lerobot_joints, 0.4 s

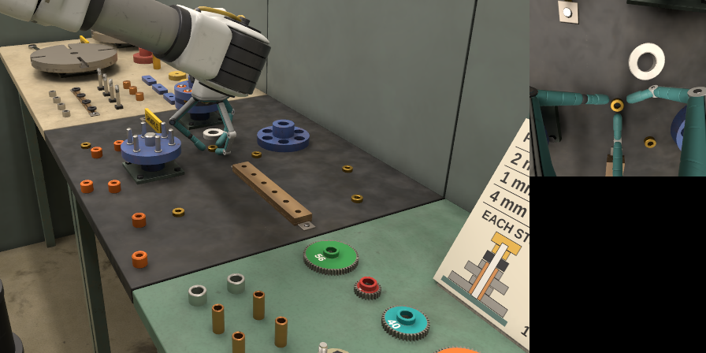R joints 63 17 -84 87 64 -87 110, 576 14 -21, 0 0 -100, 75 -66 0, 33, tips 0 -22 167, 20 12 167, -20 11 167. Torso joints 437. Base. Camera -199 -910 524, 64 63 -44, 71 -71 1
{"j1.pos": 63.2, "j2.pos": 16.6, "j3.pos": -83.8, "j4.pos": 86.5, "j5.pos": 64.1, "j6.pos": -86.6, "j7.pos": 110.5, "grip.pos": 19, "thumb_x.pos": 0.0, "thumb_y.pos": -22.3, "thumb_z.pos": 166.7, "index_x.pos": 20.1, "index_y.pos": 11.7, "index_z.pos": 167.3, "middle_x.pos": -20.1, "middle_y.pos": 11.4, "middle_z.pos": 167.4, "t1.pos": 437.0, "forward.pos": 0.0, "left.pos": 0.0, "turn_left.pos": 0.0}

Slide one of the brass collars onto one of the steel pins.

{"j1.pos": 63.1, "j2.pos": 16.5, "j3.pos": -83.9, "j4.pos": 86.3, "j5.pos": 64.0, "j6.pos": -86.4, "j7.pos": 110.4, "grip.pos": 10, "thumb_x.pos": 0.0, "thumb_y.pos": -14.8, "thumb_z.pos": 165.7, "index_x.pos": 12.2, "index_y.pos": 6.8, "index_z.pos": 165.4, "middle_x.pos": -11.8, "middle_y.pos": 6.9, "middle_z.pos": 165.4, "t1.pos": 436.9, "forward.pos": 0.0, "left.pos": 0.0, "turn_left.pos": 0.0}
